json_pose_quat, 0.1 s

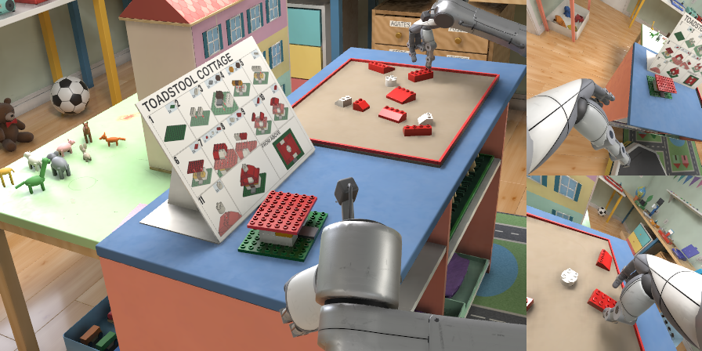R 193 -823 63, 0 0 -100, 35 -94 0, 28, tips 14 20 134, 17 82 135, 6 47 80, -11 43 72. L 603 298 176, -53 -63 -57, -83 25 50, 104, tips 9 10 133, 25 -112 135, 6 -113 135, -11 -113 131. Base. Camera 719 974 716, -3 -88 -48, -100 7 -7
{"right": {"position": [0.193, -0.823, 0.063], "rotation": [0.002, 0.984, 0.176, -0.001], "gripper": 0.028, "thumb": [0.014, 0.020, 0.134], "index": [0.017, 0.082, 0.135], "middle": [0.006, 0.047, 0.080], "ring": [-0.011, 0.043, 0.072]}, "left": {"position": [0.603, 0.298, 0.176], "rotation": [0.461, 0.611, -0.642, 0.048], "gripper": 0.104, "thumb": [0.009, 0.010, 0.133], "index": [0.025, -0.112, 0.135], "middle": [0.006, -0.113, 0.135], "ring": [-0.011, -0.113, 0.131]}, "base": [0.000, 0.000, 0.000]}

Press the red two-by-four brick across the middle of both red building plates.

{"right": {"position": [0.192, -0.822, 0.050], "gripper": 0.026, "thumb": [0.015, 0.023, 0.134], "index": [0.017, 0.081, 0.135], "middle": [0.006, 0.046, 0.080]}}
